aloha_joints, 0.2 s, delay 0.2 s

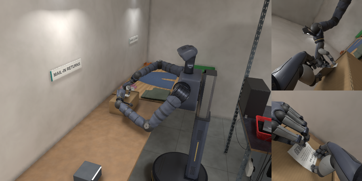R joints 93 31 -99 98 56 -70 76, 602 -84 939, -1 1 -100, 100 0 -1, 30, tips 15 24 124, 22 69 126, 3 69 125, -12 70 122, -27 72 109. L joints 33 17 -24 82 113 -51 -86, 604 3 968, 38 -79 -49, 0 53 -85, 21, tips 15 -27 124, 21 -62 125, 4 -64 125, -13 -60 122, -28 -62 109. Torso joints 665. Base. Camera -47 1505 1742, 30 -86 -41, -94 -34 3
[0.572, 0.295, -0.411, 1.427, 1.977, -0.896, -1.503, 0.21, 0.015, -0.027, 0.124, 0.021, -0.062, 0.125, 0.004, -0.064, 0.125, -0.013, -0.060, 0.122, -0.028, -0.062, 0.109, 1.623, 0.535, -1.733, 1.714, 0.980, -1.218, 1.330, 0.31, 0.015, 0.024, 0.124, 0.022, 0.069, 0.126, 0.003, 0.069, 0.125, -0.012, 0.070, 0.122, -0.027, 0.072, 0.109, 0.665, 0.000, 0.000, 0.000]

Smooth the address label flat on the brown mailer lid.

[0.564, 0.330, -0.387, 1.451, 1.992, -0.920, -1.484, 0.24, 0.015, -0.028, 0.125, 0.021, -0.066, 0.125, 0.004, -0.066, 0.125, -0.013, -0.066, 0.122, -0.028, -0.068, 0.109, 1.620, 0.533, -1.736, 1.708, 0.984, -1.219, 1.326, 0.32, 0.015, 0.024, 0.124, 0.021, 0.071, 0.126, 0.003, 0.069, 0.125, -0.012, 0.070, 0.122, -0.027, 0.072, 0.109, 0.665, 0.000, 0.000, 0.000]
